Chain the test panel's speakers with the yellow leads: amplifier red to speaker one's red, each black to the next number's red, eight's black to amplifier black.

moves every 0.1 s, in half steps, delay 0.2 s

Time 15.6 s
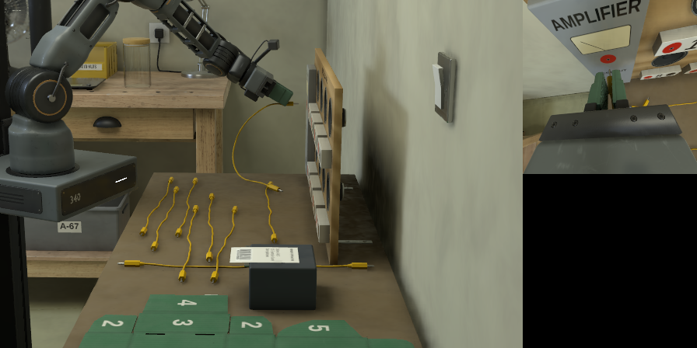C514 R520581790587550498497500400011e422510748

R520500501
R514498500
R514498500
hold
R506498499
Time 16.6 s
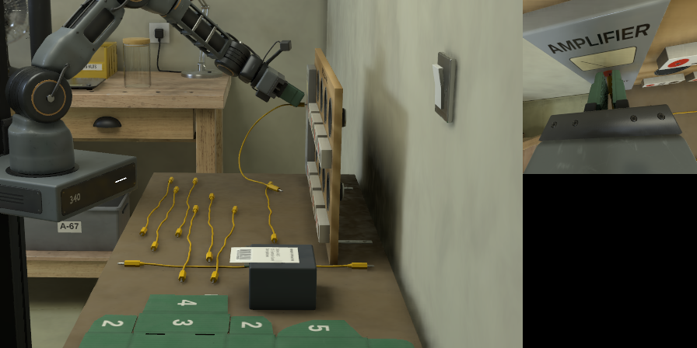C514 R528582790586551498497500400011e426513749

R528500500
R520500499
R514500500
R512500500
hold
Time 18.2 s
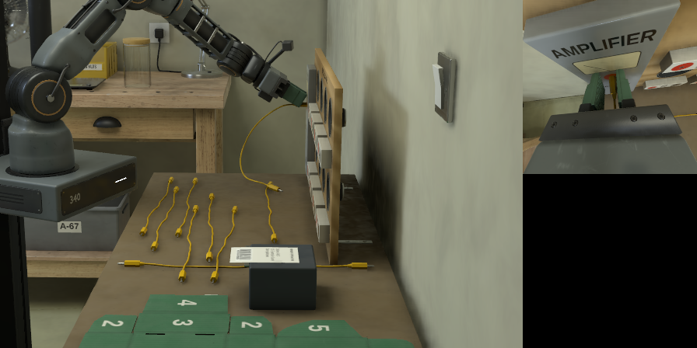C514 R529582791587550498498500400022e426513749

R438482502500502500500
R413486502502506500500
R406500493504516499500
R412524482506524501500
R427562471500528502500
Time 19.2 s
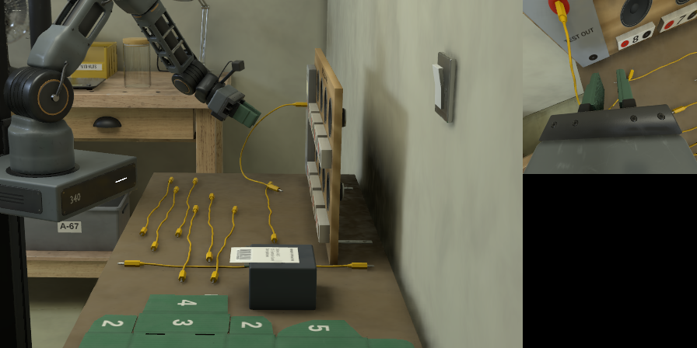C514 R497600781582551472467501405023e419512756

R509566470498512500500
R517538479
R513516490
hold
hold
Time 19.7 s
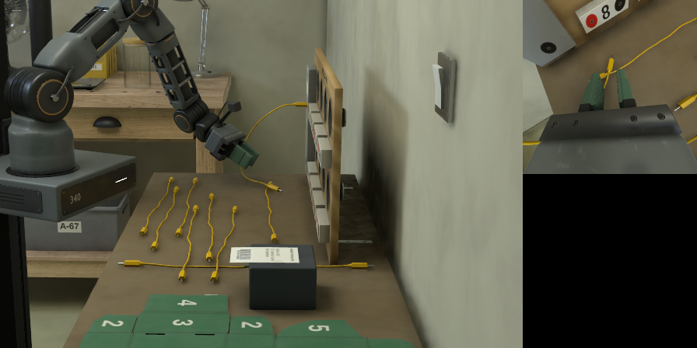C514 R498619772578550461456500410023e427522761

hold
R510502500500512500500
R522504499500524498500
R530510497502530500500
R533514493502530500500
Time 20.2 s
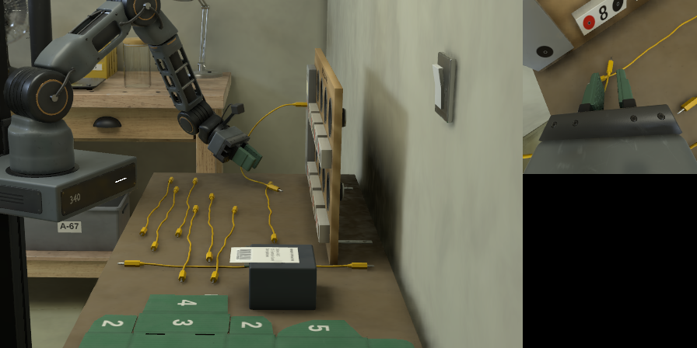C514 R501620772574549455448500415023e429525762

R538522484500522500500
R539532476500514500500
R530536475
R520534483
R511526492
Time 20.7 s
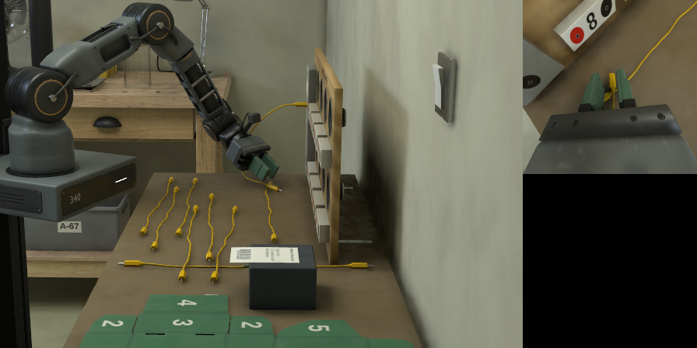C514 R510627767565550442433500426023e436536762

R504516497
R500508498
hold
hold
R500504500500500500477
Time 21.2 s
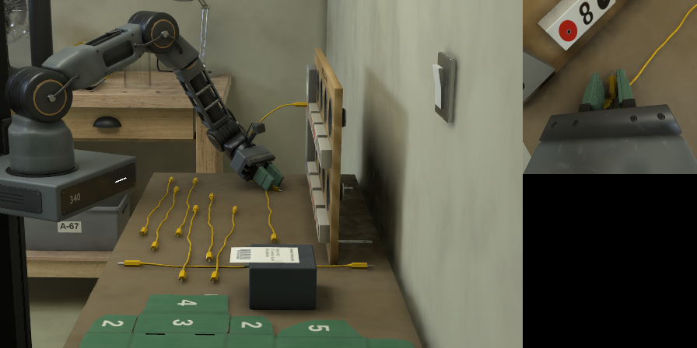C514 R511631766565550443434500425023e438539762

hold
hold
hold
hold
hold
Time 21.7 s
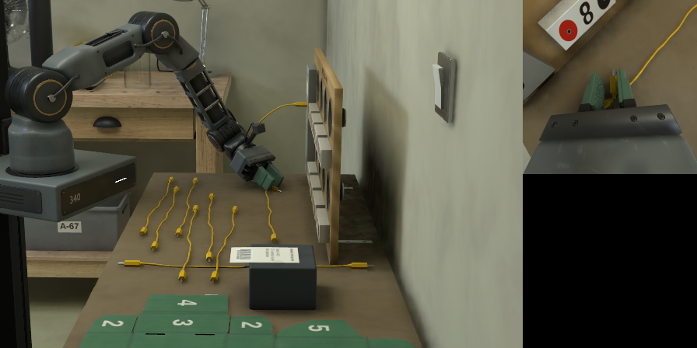C514 R512631766565550442434500425012e438539763

hold
hold
hold
hold
R500486498
R500466498500498502500
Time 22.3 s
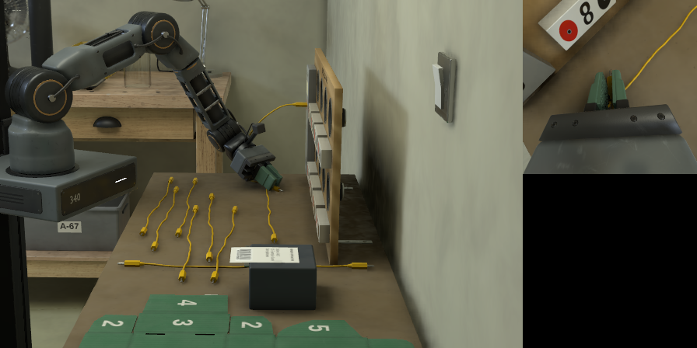C514 R512631767565550443434501425011e438539763

R500436500500492500500
R500416498500482498500
R497400496500466498500
R495392495500452498500
R491392495500446498500
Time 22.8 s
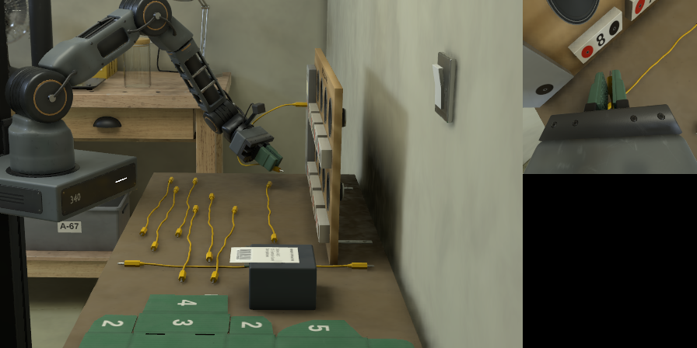C514 R512612766573549453446501416011e432523756

R491398495499446496500
R495408495499452496500
R503422495500460498500
R528448496498472498500
R550472496498484500500
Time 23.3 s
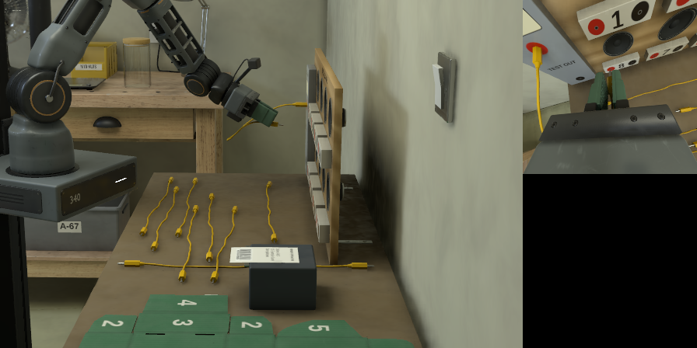C514 R511584765588546493492501400011e416502738

R552490498
R540496498
R520498499500500498500
R506500499
hold
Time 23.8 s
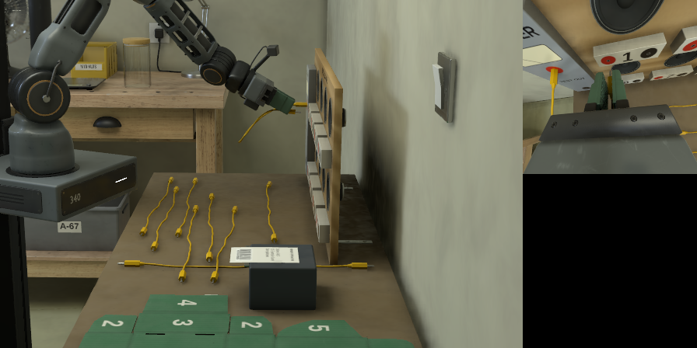C514 R521582764588547497497500400011e420503737

hold
R510500500
R518498501
R518500499500500498500
R516500499
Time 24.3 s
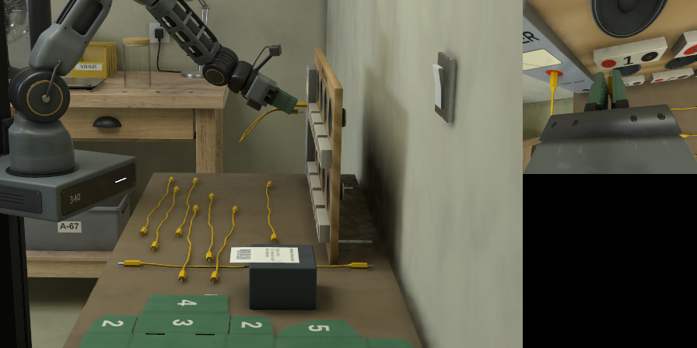C514 R524582764589546497497500400011e421504737

R514500500
R512498500
R508498499
hold
hold
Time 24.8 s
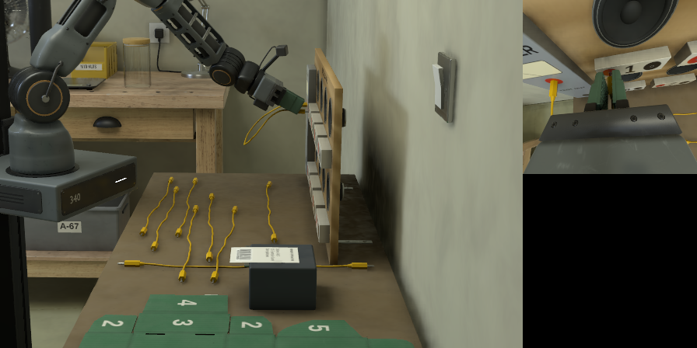C514 R526582764589546497497499400011e423505737

R514500498
R524500498
R526498498
R524498498502500498500
R518496499
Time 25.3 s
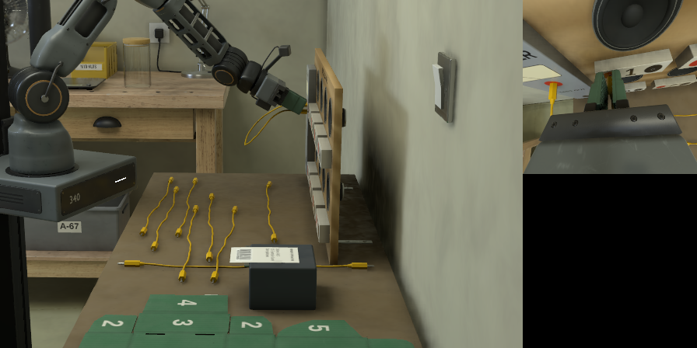C514 R528582764588547497497499400011e424506737

R506496499
R504496499
hold
R504496499
hold
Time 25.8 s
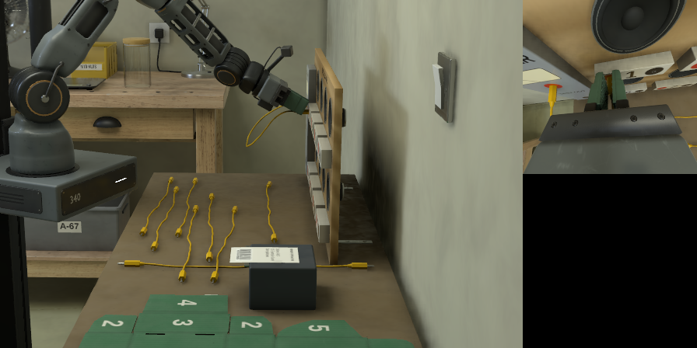C514 R529582764589546498497500400011e424506737

R504496499500500498512
R502496500
hold
R500496498
hold
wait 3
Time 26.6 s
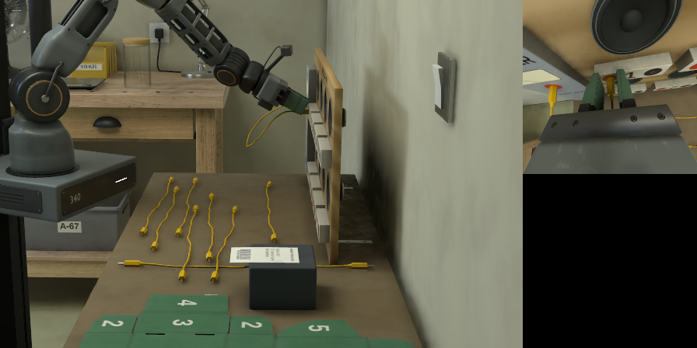C514 R529582764589546497497500400023e424506737

hold
R484494501
R463486498500502500500
R439478485505510503500
R424478470511520506500
R427484447520532511500
R438492431527544516500
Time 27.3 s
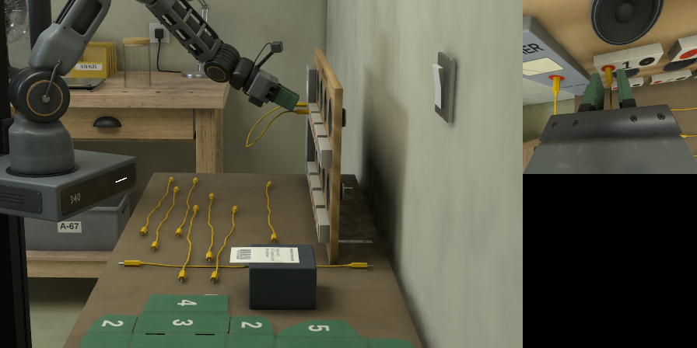C514 R519578762588547494492503400023e415500734

R451504431530548522500
R452516443530546524500
R451532459531546528500
R449546472531544529500
R447558484531540531500
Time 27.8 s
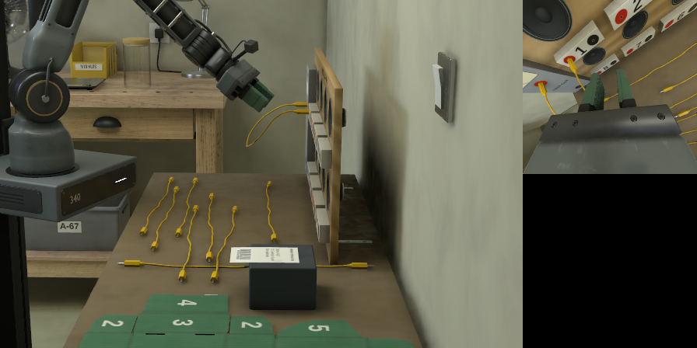C514 R502579745572566476452522415023e406495728

R444564491530540534500
R444566495530542536500
R446566494532544537500
R445566497534544537500
R445566499534546535500
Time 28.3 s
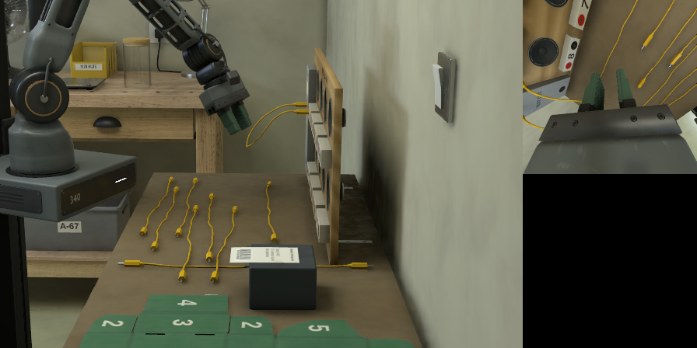C514 R487596742537590478417521448023e410497729

R449570500532546533500
R458572501527540530500
R474562500517526520500
R488544500507512509500
R494524501
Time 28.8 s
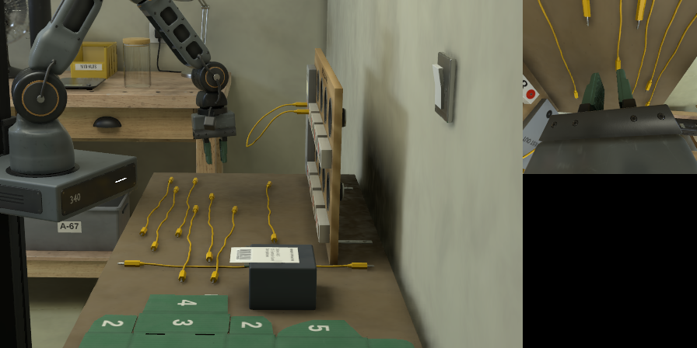C514 R474617742501600499400501490023e421502728

hold
hold
hold
hold
R498516502500504500500
R498534502502508500500
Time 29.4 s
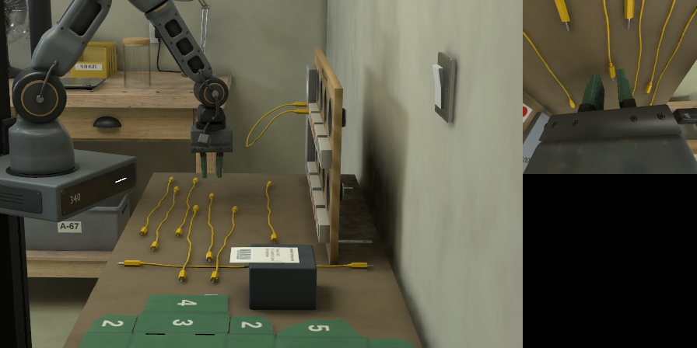C514 R473620742500600500400500492023e423503728

R498546502502508500500
R498550502500506500500
R498546502
R500538502
R500526500
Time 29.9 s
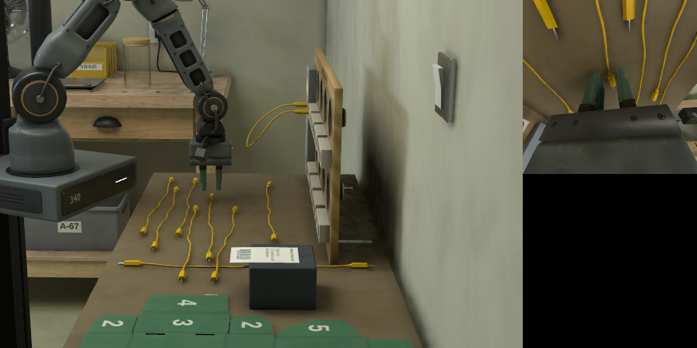C514 R473630743500600500400500497023e431509731

R498516500
R500508500
hold
R500502500500500500477
hold
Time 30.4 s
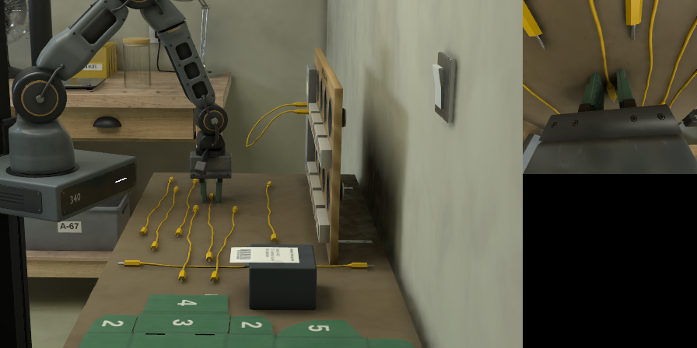C514 R473636743500600500400500497023e433512732

hold
hold
hold
hold
hold
hold
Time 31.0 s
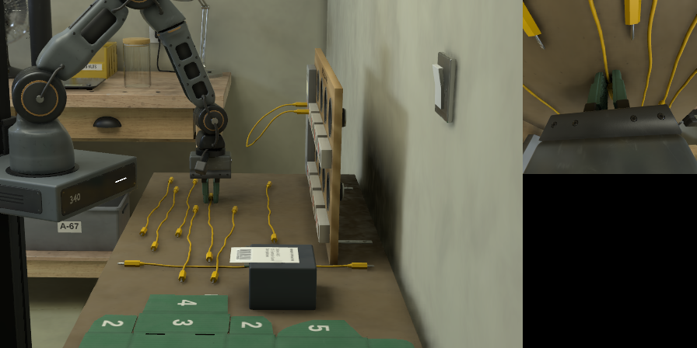C514 R472636743499600500400499498011e433512732

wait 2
R502486500
R504466501502502498500
R508438511502508498500
R516416524501514496500
R527404540505522495500
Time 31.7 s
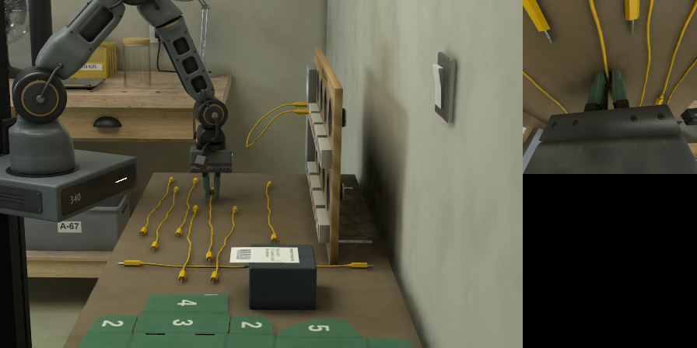C514 R473628744501600501400501500011e428507731

R533402554507530493500
R536402561509534493500
R538404563511534492500
R542406562513536492500
R544408562515538490500
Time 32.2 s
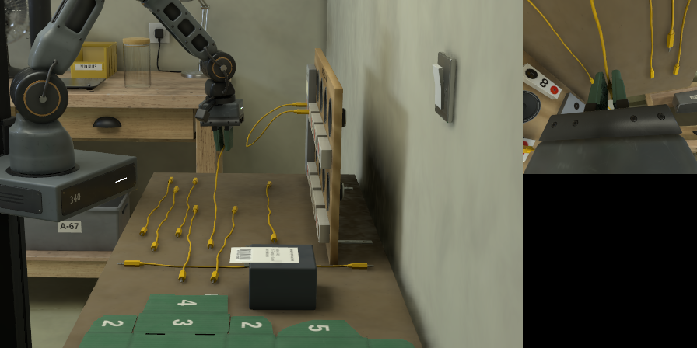C514 R483598760510599507405507531011e416500731

R544410562515540492500
R544412558517544493500
R545422543517550495500
R542438522516556499500
R535472488509560509500
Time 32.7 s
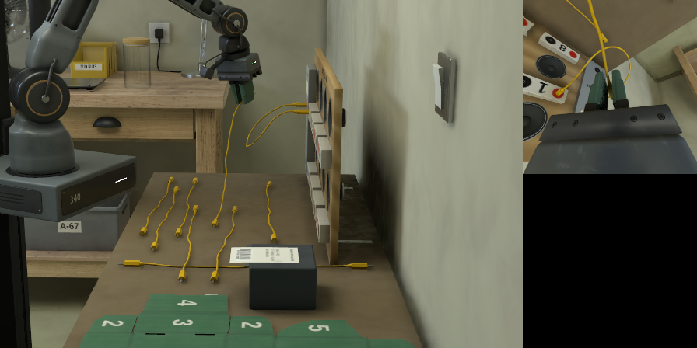C514 R495575774521597514428505569011e413499732

R525506455503560518500
R519530430497560521500
R515542417496560523500
R516548412494558523500
R524548419493552521500
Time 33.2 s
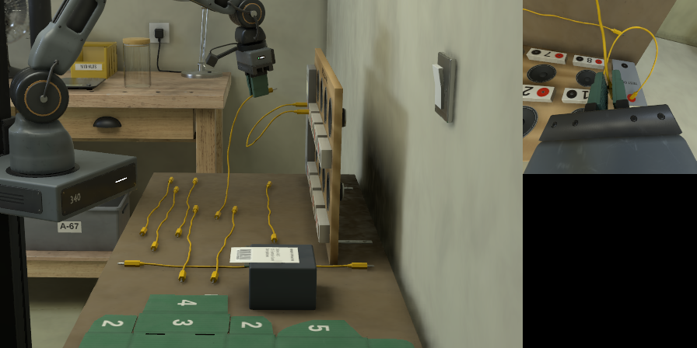C514 R501578761511599506472497596011e420502731

R541534441494536513500
R555520463497520507500
R552508484499510504500
R538502494
R518500499
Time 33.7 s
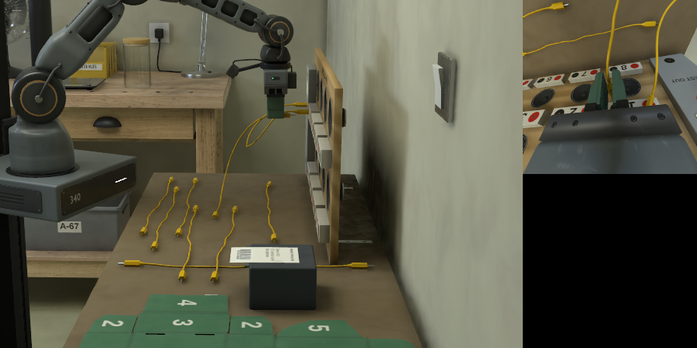C514 R512586747500600500503500600011e434511729

hold
hold
R511502502
R520504501
R522504500
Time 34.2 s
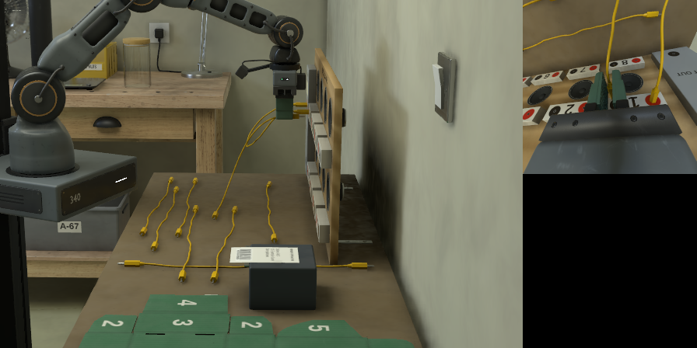C514 R515586747500600500503500600011e436514729

R520500499500498498500
R518498499
R520500501
R520498501
R522500500
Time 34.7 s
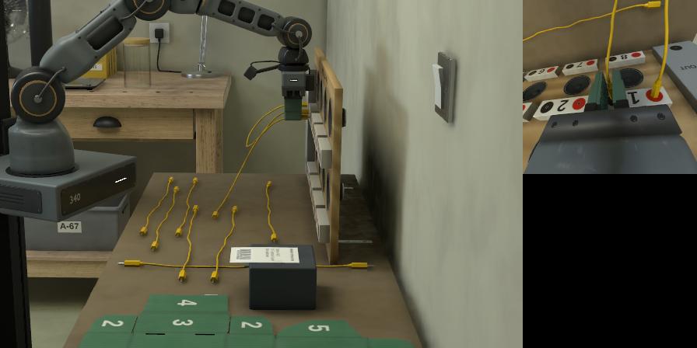C514 R520587747499600500502500600011e440518730

R524500500
R526500500
R520500499
R508500501
hold
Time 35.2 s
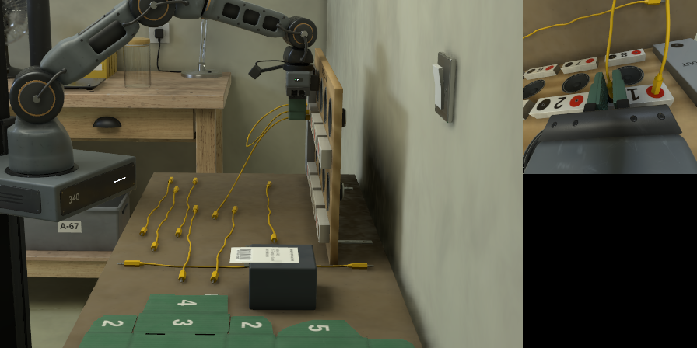C514 R522587747500600500502500600011e442520730

R504500499
hold
hold
R502500500500502500512
hold
R502500500500500500500
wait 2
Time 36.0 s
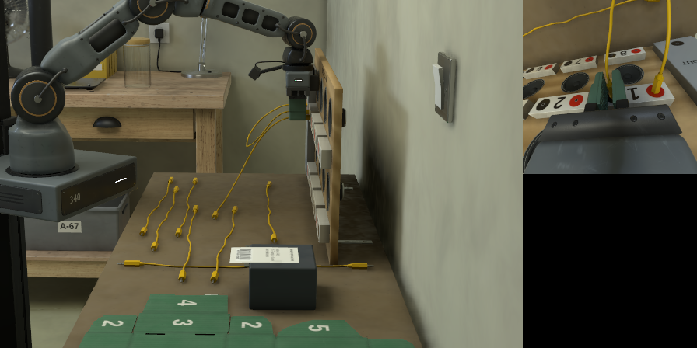C514 R522587747500600500502500600011e441520730

hold
hold
hold
R496484499
R488468498500502500500
R470456493500512500500
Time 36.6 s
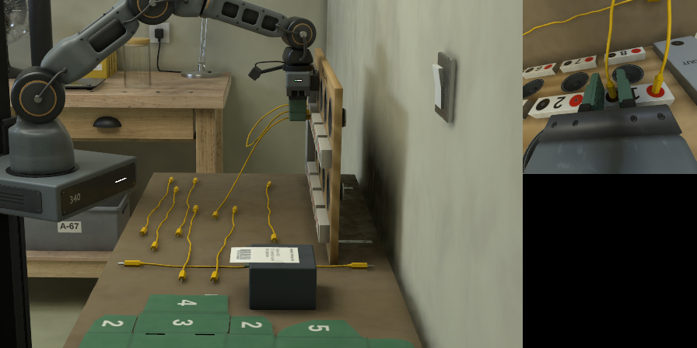C514 R522584747501600500502500600023e441519730

R455456485502524502500
R443478471502544502500
R439506459502564502500
R438530451500572502500
R439544449501572504500
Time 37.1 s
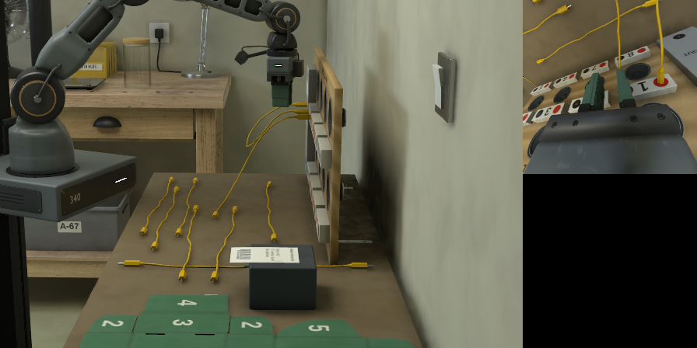C514 R510579741500600501535499594023e429507726

R439556449498570502500
R437562449498570502500
R437566449498570502500
R439568449498568500500
R439570449498568500500
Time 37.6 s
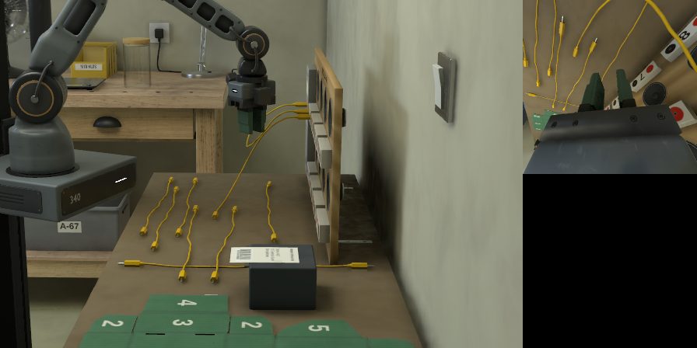C514 R491597726499600500589501545023e421501721

R440570453500568500500
R447572460500558498500
R458568468500546498500
R475556482500528500500
R489540492500512500500
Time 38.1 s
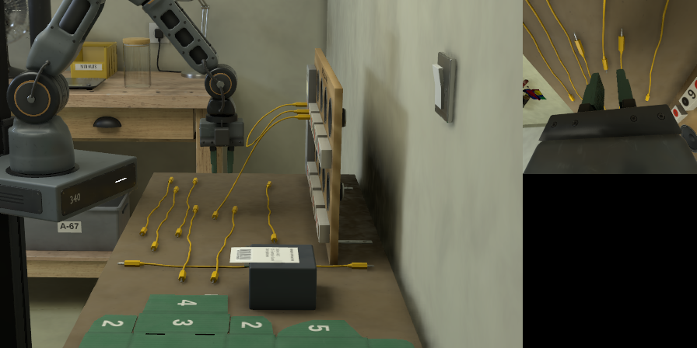C514 R477616715500600500600500493023e421501716

R496520499
hold
R500500500500500500500
hold
R502502500
R501516504500498500500
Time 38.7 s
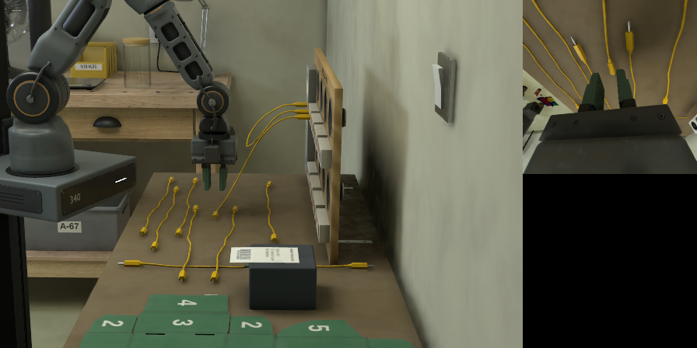C514 R476620714500600500600500490023e424503716

R501532506500496500500
R501546506500496500500
R501550506500496500500
R501546504
R500538500
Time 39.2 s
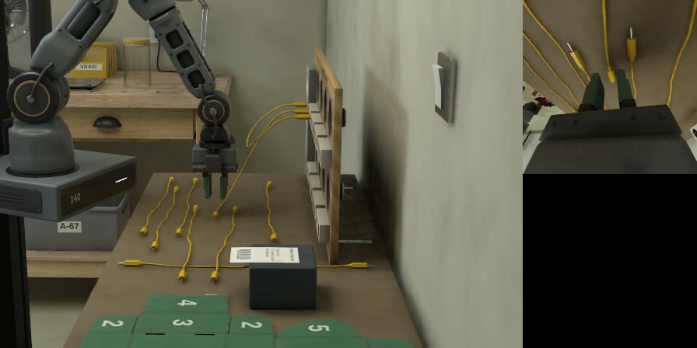C514 R477628715500600500600500493023e431508716

R498526500
R500516500
R500508500
hold
R500504500500500500477
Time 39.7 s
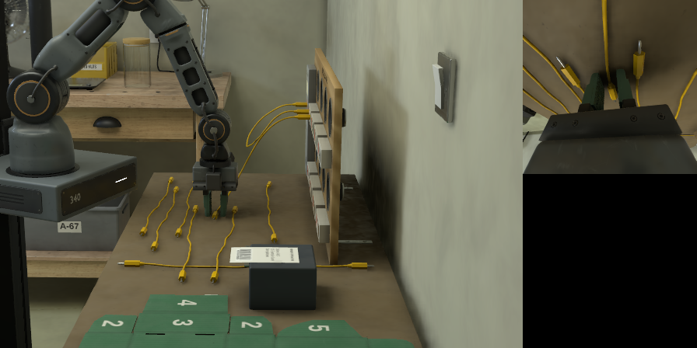C514 R477636716500600500600500493023e435512716

hold
hold
hold
hold
hold
hold
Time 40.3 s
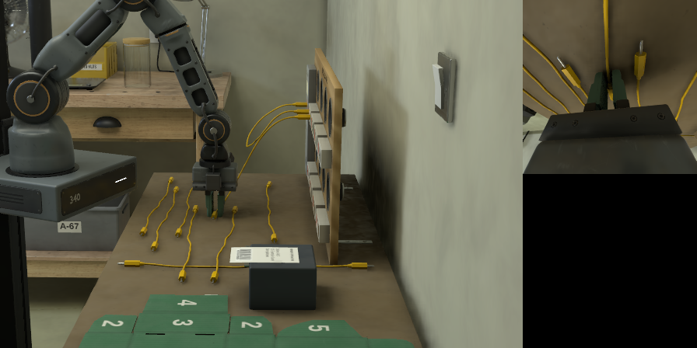C514 R476636716499600500600501493011e435512716

hold
R504486499
R504468499500496500500
R509444505500482500500
R518426511500466500500
R529424516498450500500
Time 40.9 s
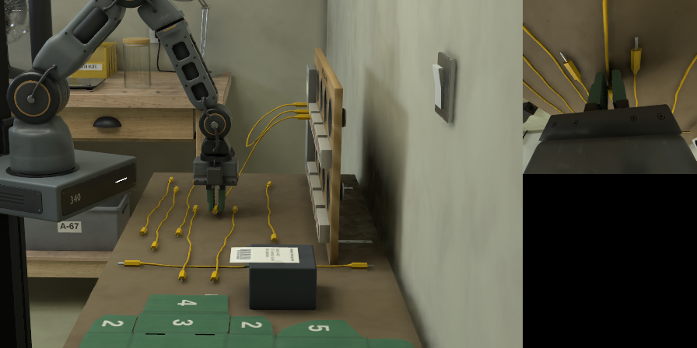C514 R478629716500600500600500499011e431508717

R536432521498436502500
R538438522500428502500
R538438524500428500500
R538438524500428500500
R540440524502428502500
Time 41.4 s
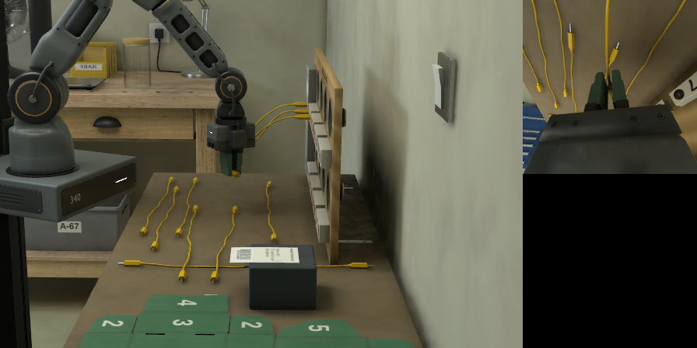C514 R487609722499600499583501556011e424503719

R542440524502428502500
R542442522500428500500
R546442523500428498500
R552446522500434500500
R563460516500450500500
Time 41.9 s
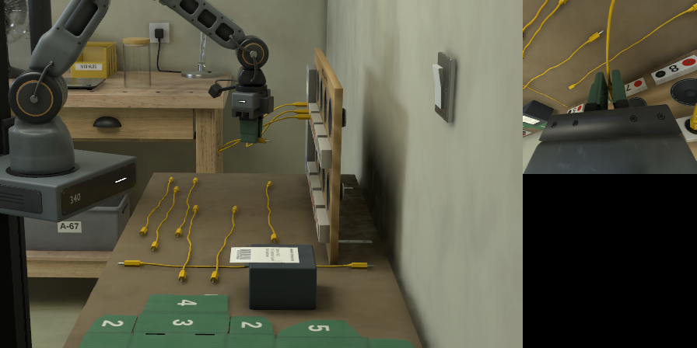C514 R498593728499600500528500596011e424503721

R570478507500470500500
R559492503500486500500
R540498500
R520500499
hold
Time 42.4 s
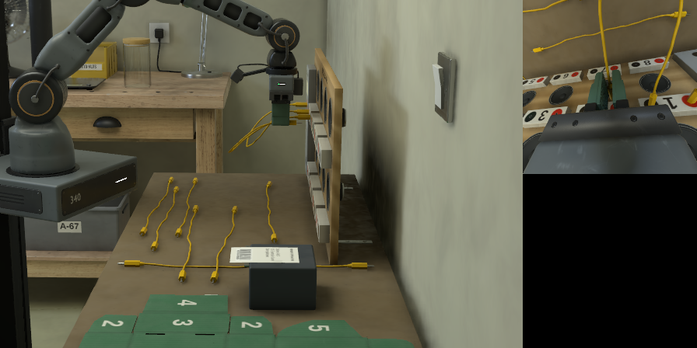C514 R514586731499600500502500600011e434511723

hold
hold
R508500501500500498500
R516500499
R518500499
R518500499
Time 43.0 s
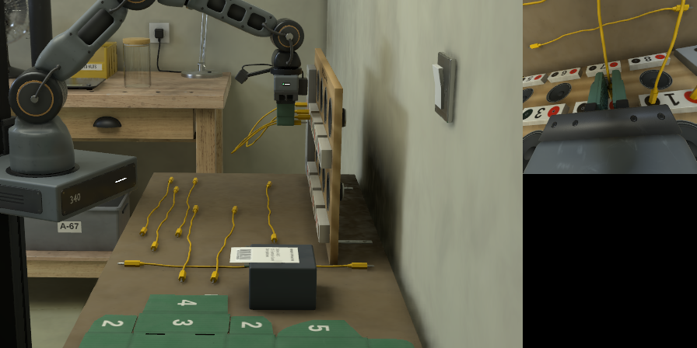C514 R516587731500600500502500600011e436512723

R518500499
R520500499
R520500499
R522500499
R524500498
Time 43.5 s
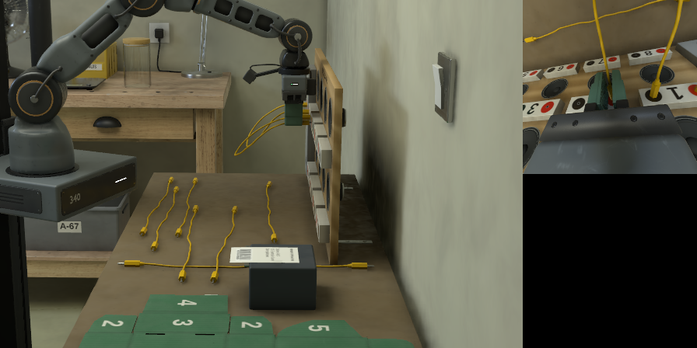C514 R520586731499600499502501600011e439516723

R524500498
R518500499
R508500499
R504500499
hold
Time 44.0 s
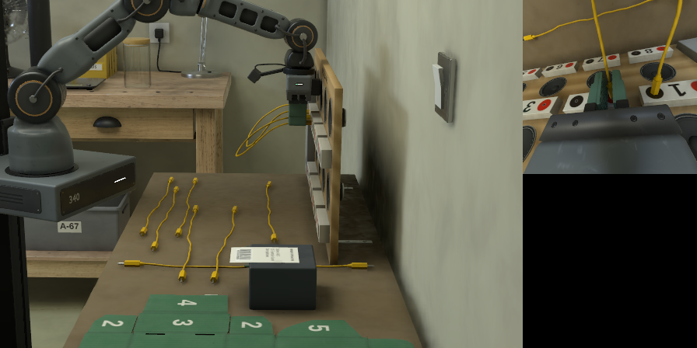C514 R521587731498600500502501600011e440518723

hold
R504500499499502496512
R502500500
R502500500500500498500
hold
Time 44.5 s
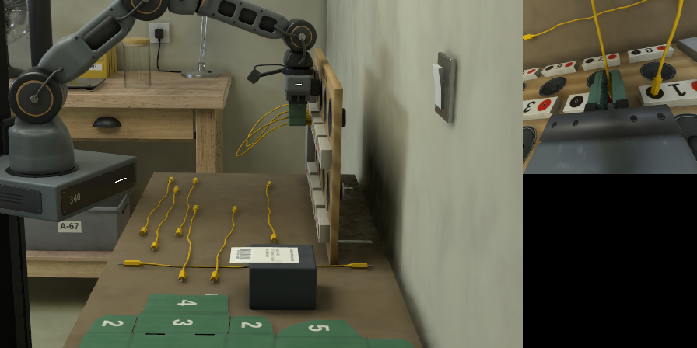C514 R521587731500600499503501600011e440517723

hold
hold
hold
hold
R496484499500500500517
R489468494500502500500
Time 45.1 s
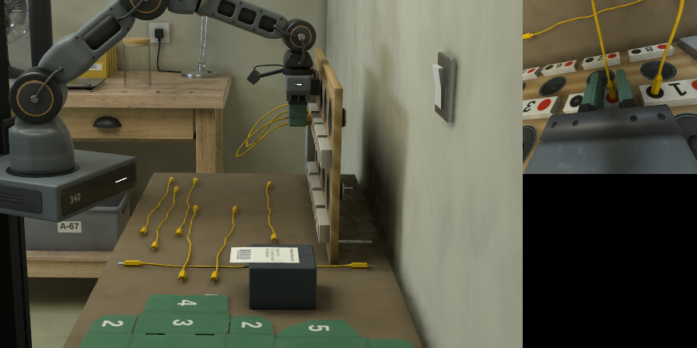C514 R522587730500600499502501600023e440517723

R478460475500510502500
R472462454502520502500
R474478423502532502500
R476498399501542506500
R480516386501548506500
